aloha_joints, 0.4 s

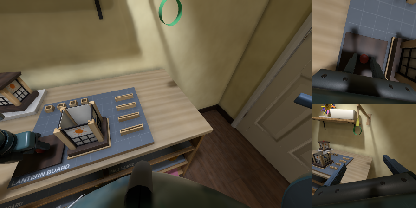R joints -25 35 83 144 -64 69 -35, 279 -347 346, 87 49 -7, 48 -81 33, 110. L joints 113 99 -126 134 -120 69 55, 352 393 62, 37 8 -93, 23 -97 1, 39. Torso joints 325. Base. Camera 111 -8 477, 72 -7 -69, -10 -100 0
[1.975, 1.726, -2.206, 2.332, -2.087, 1.199, 0.954, 0.35, -0.444, 0.614, 1.453, 2.510, -1.114, 1.202, -0.605, 1.00, 0.325, 0.000, 0.000, 0.000]

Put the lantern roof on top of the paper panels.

[1.866, 1.699, -2.150, 2.315, -2.119, 1.141, 0.988, 0.35, -0.444, 0.612, 1.452, 2.510, -1.114, 1.202, -0.607, 1.00, 0.325, 0.000, 0.000, 0.000]
